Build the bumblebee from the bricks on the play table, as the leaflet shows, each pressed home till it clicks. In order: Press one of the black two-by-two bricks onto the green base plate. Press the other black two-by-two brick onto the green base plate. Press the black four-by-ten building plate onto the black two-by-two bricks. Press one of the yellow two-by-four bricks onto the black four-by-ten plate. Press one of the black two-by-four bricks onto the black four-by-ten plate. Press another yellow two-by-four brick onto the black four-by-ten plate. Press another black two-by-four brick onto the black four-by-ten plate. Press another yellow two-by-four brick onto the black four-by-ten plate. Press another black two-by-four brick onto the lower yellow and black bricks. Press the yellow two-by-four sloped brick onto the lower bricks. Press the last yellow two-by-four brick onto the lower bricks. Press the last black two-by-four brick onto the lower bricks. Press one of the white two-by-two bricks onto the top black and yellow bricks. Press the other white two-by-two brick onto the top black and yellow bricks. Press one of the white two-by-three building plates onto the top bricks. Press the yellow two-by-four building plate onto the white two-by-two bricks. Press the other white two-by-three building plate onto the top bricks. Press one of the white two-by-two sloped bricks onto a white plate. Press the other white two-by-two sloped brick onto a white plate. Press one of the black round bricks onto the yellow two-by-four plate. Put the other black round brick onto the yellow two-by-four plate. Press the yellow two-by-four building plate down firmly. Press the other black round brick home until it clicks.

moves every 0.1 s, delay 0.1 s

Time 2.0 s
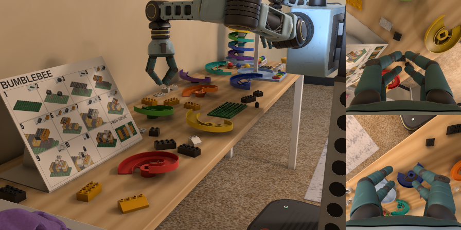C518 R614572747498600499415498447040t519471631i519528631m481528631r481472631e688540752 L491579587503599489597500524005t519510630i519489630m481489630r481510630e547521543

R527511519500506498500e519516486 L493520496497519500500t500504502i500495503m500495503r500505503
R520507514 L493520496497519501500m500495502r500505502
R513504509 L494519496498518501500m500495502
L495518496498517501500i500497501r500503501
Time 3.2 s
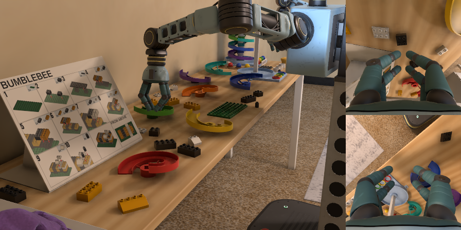C518 R626577756500600500411500454040t519471631i519528631m481528631r481472631e697549746 L485600584495598482596500474009t519513631i519488631m481488631r481512631e543523546

L501508499
L501506500
hold
L501501500
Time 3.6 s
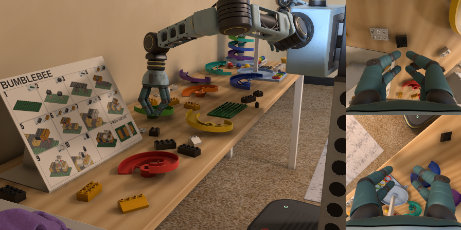C518 R626577756500600500411500454040t519471631i519528631m481528631r481472631e697549746 L484603584495598482596500473009t519513631i519488631m481488631r481512631e542524547

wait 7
L501499499
R502499499
hold
hold
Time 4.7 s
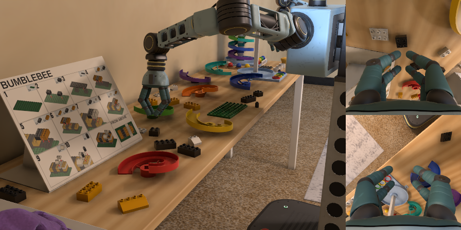C518 R626577756500600500411500454040t519471631i519528631m481528631r481472631e697549746 L484603584495598482596500473009t519513631i519488631m481488631r481512631e542524547

hold
L501501499500499500500
L501507499500497500500
L500515499500494500500
L498522499500493501500
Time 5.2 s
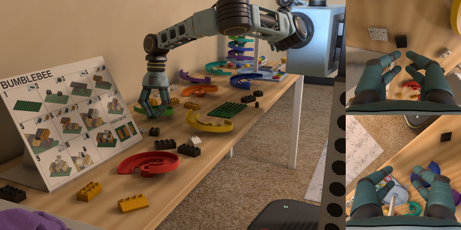C518 R626577756500600500411500454040t519471631i519528631m481528631r481472631e697549745 L485604584495598482597500474009t519513631i519488631m481488631r481512631e542524547

L498524499500492501500
L499521499
L500517499
L501512499
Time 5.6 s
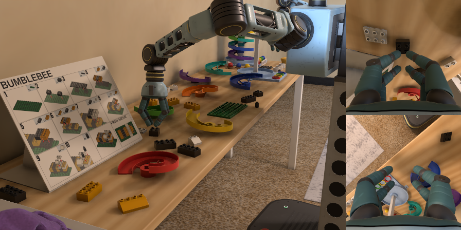C518 R626577756500600500411500454040t519471631i519528631m481528631r481472631e697549745 L484613584497598481599500483009t519513631i519487631m481488631r481512631e539524551

L501508500
L501504500
hold
hold
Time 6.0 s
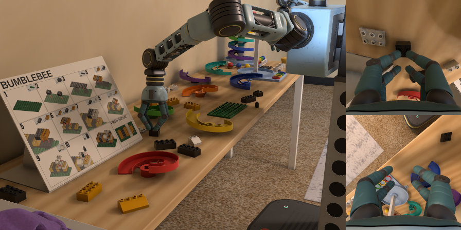C518 R626577756500600500411500454040t519471631i519528631m481528631r481472631e697549745 L484616584496598481599501483009t519512631i519488631m481488631r481512631e538525552

Lt500495500i500505500m500504500r500495500
hold
Lt500495500i500503500m500505500r500495500
Lt500499499i500501499m500505500r500495500
Lm500505500
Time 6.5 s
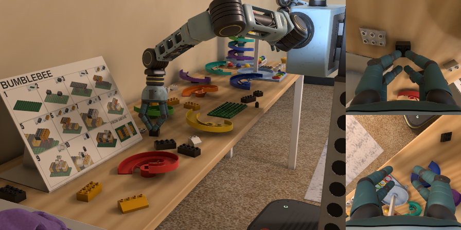C518 R626577756500600500411500454040t519471631i519528631m481528631r481472631e697549745 L484616584496598481599501483006t519511632i519488632m481491631r481509631e538525551

Lt500493497i500511496m500506497r500493497
R500499500 Lt500487495i500518492m500513492r500486492
Lt500483493i500524489m500519489r500480488
Li500524488
Lm500518490
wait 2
L500494499
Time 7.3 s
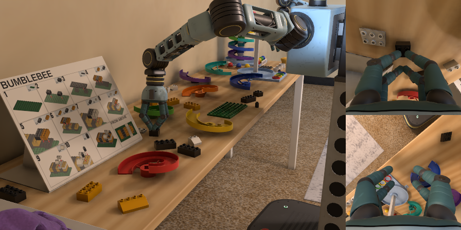C518 R626577756500600500411500454040t519471631i519528631m481528631r481472631e697549746 L484616584496598482599501483006t519510632i519488632m481494630r481505630e538525551

L500486499
L501475500t500487494i500521490m500515492r500485492
L503467502t500491496i500515494m500509496r500491495
L510460508500502500500t500492496i500514494m500508496r500492495
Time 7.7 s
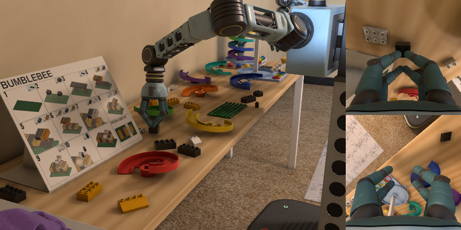C518 R626577756500600500411500454040t519471631i519528631m481528631r481472631e697549746 L484612584496598482599501483005t519509631i519488632m481494630r481505630e539524550

L519458516500503499500t500490496i500516493m500510495r500490495e511495489
L531464527500505499500t500489495i500518492m500512494r500487493
L541473537501506499500t500488494i500520490m500514492r500485492
L548483544501507499500t500486493i500522489m500516491r500483491
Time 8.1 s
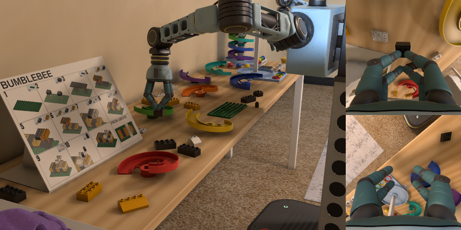C518 R626577756500600500411500454040t519471631i519528631m481528631r481472631e697549746 L489598589496598482598501480005t519509631i519488632m481494630r481506630e543523546

L551489547501508499500t500485493i500524488m500517490r500481490
L553494547501508499500
L553497547501509499500
L553499548501509498500
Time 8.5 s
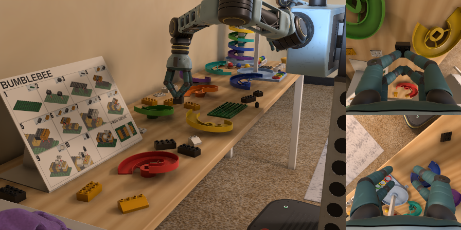C518 R626577756500600500411500454040t519471631i519528631m481528631r481472631e697549746 L506593605494598483596501471005t519509631i519488632m481495630r481505630e543517550

L553500548502508498500
L554502548502508498500
L553504548502508498500
R501500499 L552507547502508498500e486489551
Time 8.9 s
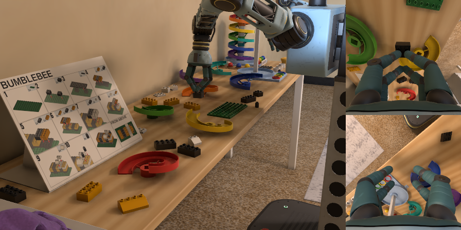C518 R626577756500600500411500454040t519471631i519528631m481528631r481472631e697549746 L524593623493598484592500461005t519509631i519488632m481494630r481505630e539507562

L551510546502507498500e482504549
L546517540502506498500e481513547
L537523532502504498500e485515545
L524528521502503498500e487517534
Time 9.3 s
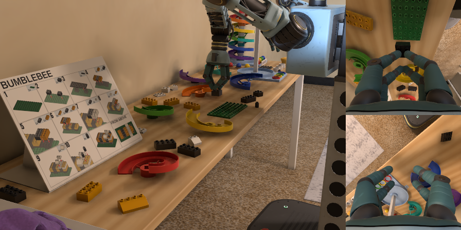C518 R626577756500600500411500454040t519471631i519528631m481528631r481472631e697549745 L539595638492599485589500454005t519509631i519488632m481494630r481505630e534505581

L514530511e487523522
L506526504e489521511
L502520500e493515506
L501511499501500500500
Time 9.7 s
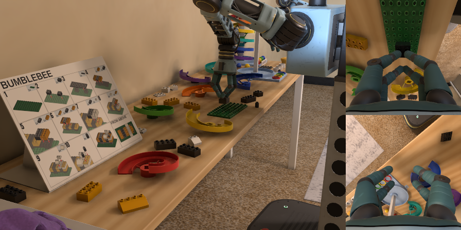C518 R626577756500600500411500454040t519471631i519528631m481528631r481472631e697549745 L547606645493599486587499451005t519509631i519488632m481494630r481505630e529512591

L501505499t500489495i500518491m500511494r500488493
Lt500493497i500513495m500506497r500493497
hold
hold
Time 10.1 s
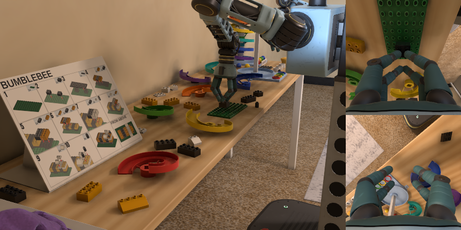C518 R626577756500600500411500454040t519471631i519528631m481528631r481472631e697549745 L548609645493599487587499451005t519509631i519488632m481494630r481505630e528513592

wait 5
L500500499
hold
hold
L499501497
L499502495501500501500
L498504495
L499506496501499501500
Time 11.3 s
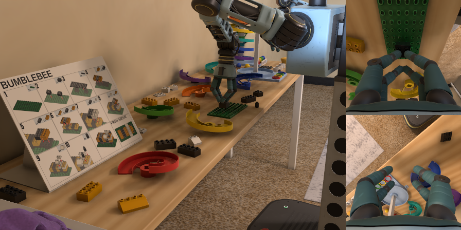C518 R626577756500600500411500454040t519471631i519528631m481528631r481472631e697549745 L547609645493599487587500451005t519509631i519488632m481494630r481505630e528514591

L499508497
L500508498
L501507499
L501506499
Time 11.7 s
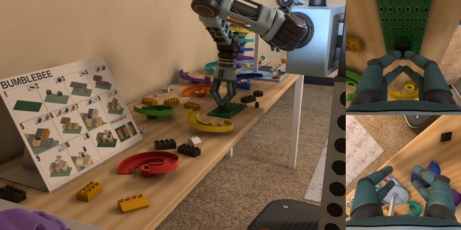C518 R626577756500600500411500454040t519471631i519528631m481528631r481472631e697549745 L547612644492599488587501451005t519509631i519488632m481494630r481505630e528515591

L500506499
L500505499
L500506498
L500507498t500491496i500515493m500509495r500490495
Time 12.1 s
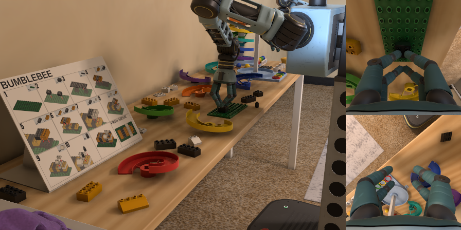C518 R626577756500600500411500454040t519471631i519528631m481528631r481472631e697549745 L547613644492599488587501451005t518509631i519488632m481494630r481505630e527515592

L499509497t500490496i500517492m500511495r500488494
L499508497t500488495i500519491m500513494r500486493
L499508497t500487494i500521490m500515492r500484491
Lt500485493i500523489m500517491r500483490
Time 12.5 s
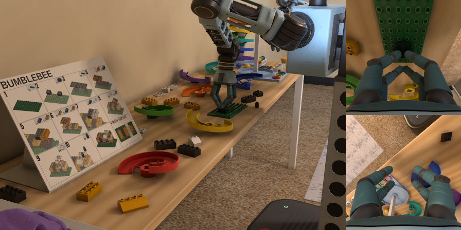C518 R626577756500600500411499454040t519471631i519528631m481528631r481472631e697549745 L547614644492599489587501451005t518509631i519488632m481494630r481505630e527516592

Li500524488m500518490r500482489
Lr500482490
hold
L499506498
L500502498
L500498499i500523488r500483490
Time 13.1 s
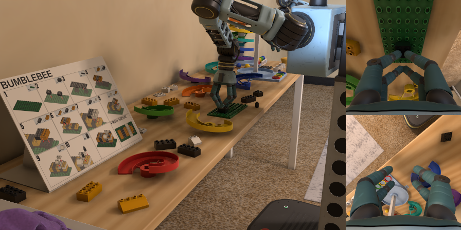C518 R627577756500600500411499454040t519471631i519528631m481528631r481472631e697549746 L547615644492599489587501451005t518509631i519488632m481494630r481505630e527516592

L500497499t500490495i500518492m500512494r500489494
Lt500498499i500506497m500501499r500500499
Lt500504500i500498499m500493501r500509501
Lt500505500i500497499m500492501r500509501
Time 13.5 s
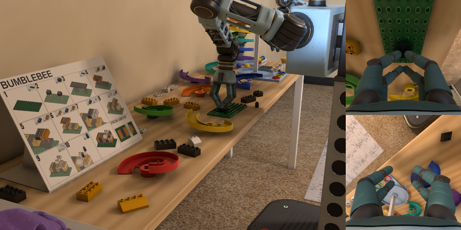C518 R626577756500600499411500454040t519471631i519528631m481528631r481472631e697549745 L547614644492599488587501451005t518510631i519489632m481494630r481505630e528515592

L500499499t500505500i500496500r500507501
Lt500502500
Li500499500
L500499499
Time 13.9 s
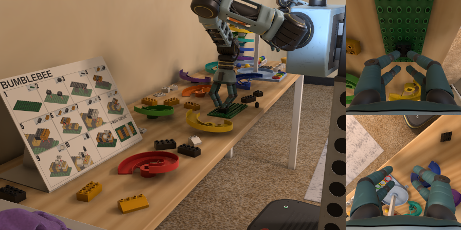C518 R626577756500600500411500454040t519471631i519528631m481528631r481472631e697549745 L547614644492599488587501451013t519515631i519486631m481487631r481514631e528515592

L500493499
L501487499500501501500
L501481499500506501500
L502479500499511501500r500499500
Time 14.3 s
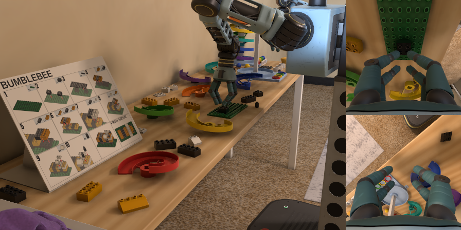C518 R626577756500600500411500454040t519471631i519528631m481528631r481472631e697549745 L547611644492599488587501451013t519515631i519486631m481486631r481514631e528514592

L503476504498518500500t500496499i500505498m500506498r500494498e504492497
L504476507497522501500t500498500i500502500m500502500r500498500e504492502
L506479510498522501500t500496499i500506498m500507498r500493498
L507483510498519501500t500501501i500498501m500498501r500501501
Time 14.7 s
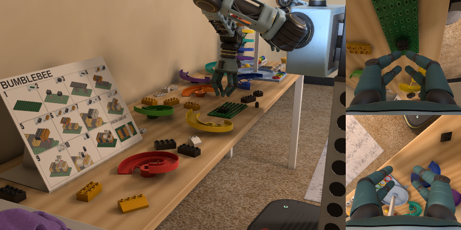C518 R626577756500600500411500454040t519471631i519528631m481528631r481472631e697549745 L548602646488599488574501433008t519512631i519488630m481489630r481511630e530511590

L506487510499513501500t500501501i500499501m500498501r500502501e500499508
L505490508499507500500e498504505
L502494504500503500500e497505501
L501497501
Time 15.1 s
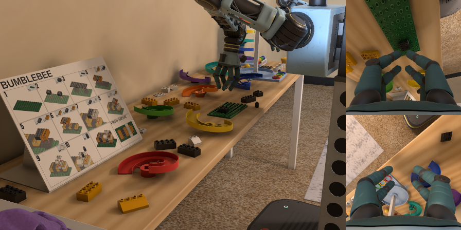C518 R626577756500600500411500454040t519471631i519528631m481528631r481472631e697549745 L550598650485598488563500422009t519513631i519488631m481488631r481512631e530509593

hold
L501500499500500500500
hold
hold
B500495501
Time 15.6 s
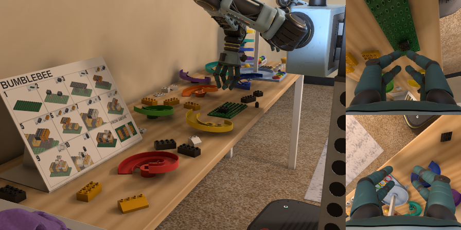C518 R626577756500600500411500454040t519471631i519528631m481528631r481472631e697549745 L550597650485598488563500422009t519513631i519488631m481488631r481512631e530510593

B500486503
B500476505
B500466507
B500458509
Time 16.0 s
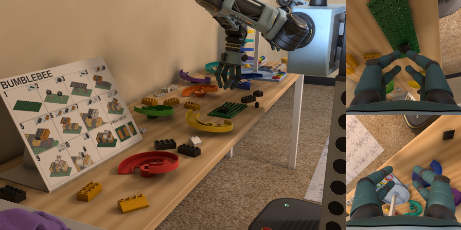C518 R628576760500600500411500454040t519471631i519528631m481528631r481472631e699549750 L552598653486598489563500422009t519513631i519488631m481488631r481512631e533510597

B500450511
B501444512
B501440513
B501437514
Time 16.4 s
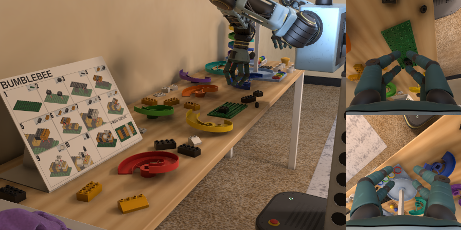C518 R635577777500600500413500451040t519471631i519528631m481528631r481472631e706549770 L563597668486598488566500424009t519513631i519488631m481488631r481512631e545510611

B500436514
B500436514
B501438514
B501440513
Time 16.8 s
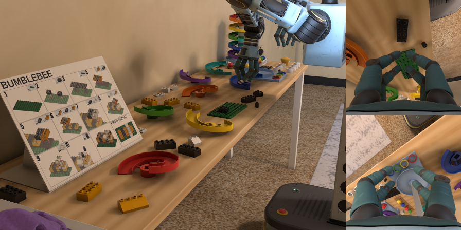C518 R644577801500600499415500447040t519471631i519528631m481528631r481472631e715549795 L576597688486598487569500427009t519513631i519488631m481488631r481512631e561510630

B500445511
B500452510
B500460509
B500469507
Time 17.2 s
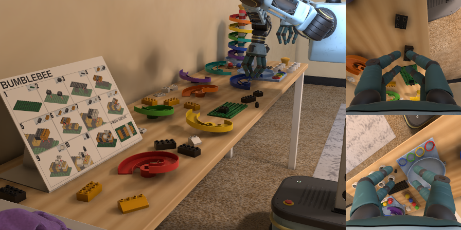C518 R650577821500600499417499444040t519471631i519528631m481528631r481472631e721549818 L587597707487598487571500430009t519513631i519488631m481488631r481512631e573510648

B500478505
B500487503
hold
hold
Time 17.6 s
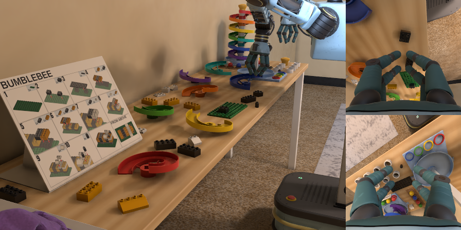C518 R653577830500600499418499443040t519471631i519528631m481528631r481472631e724549829 L591597714487598486572500431009t519513631i519488631m481488631r481512631e579510655

hold
hold
hold
hold
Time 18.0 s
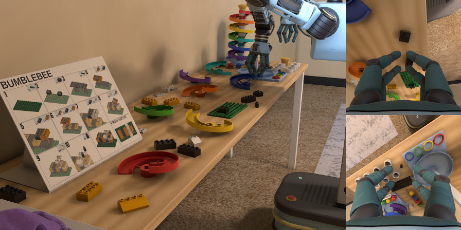C518 R653577829500600500418500443040t519471631i519528631m481528631r481472631e724549828 L591597714487598487572500431009t519513631i519488631m481488631r481512631e579510655

hold
hold
L502504499500504500500
L503508499500508500500e496507502
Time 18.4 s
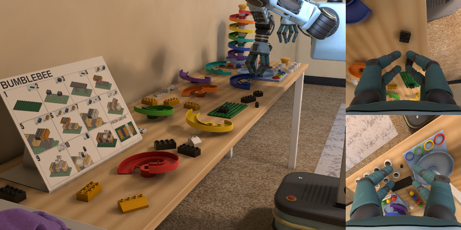C518 R653577830500600499418500443040t519471631i519528631m481528631r481472631e724549828 L591597714487598487572500431009t519513631i519488631m481488631r481512631e579510655

L503512499500513500500e495510502
L501514499500514500500e495511501
L501514498500510500500e496509502
L501512498500505500500e496510501
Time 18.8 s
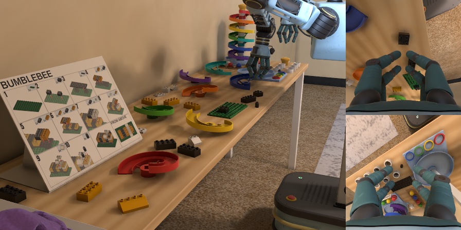C518 R653577830500600499418500443040t519471631i519528631m481528631r481472631e724549828 L592601714485598488563500422009t519513631i519488631m481488631r481512631e577513656

L501507499
hold
hold
hold
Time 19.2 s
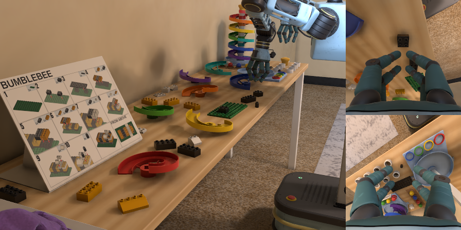C518 R653577830500600499418500443040t519471631i519528631m481528631r481472631e724549829 L592604714485598489559500419009t519513631i519488631m481488631r481512631e576515657

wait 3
L500507499e497507502
L500514499e494515502
L500519498501501500500
L500514498
hold
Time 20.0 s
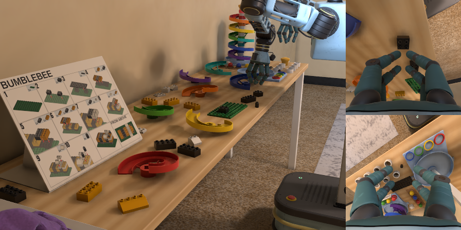C518 R653577830500600499418500443040t519471631i519528631m481528631r481472631e724549828 L592608714485598489559500419009t519513631i519488631m481488631r481512631e575519657

hold
hold
hold
L497489494
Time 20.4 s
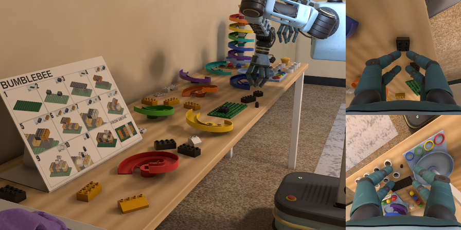C518 R653577830500600499418500443040t519471631i519528631m481528631r481472631e724549828 L592610714485598489559500419009t519513631i519488631m481488631r481512631e575520657

L494478488
L489468481
L486465476e515480461
L485468476e516484462
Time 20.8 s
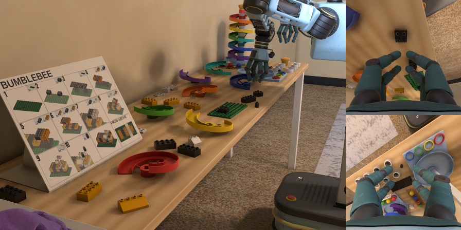C518 R653577830500600499418499443040t519471631i519528631m481528631r481472631e724549828 L589602710485598490559501419009t519513631i519488631m481488631r481512631e577517651

L488474480e514489470
L493485488
L497493494
hold
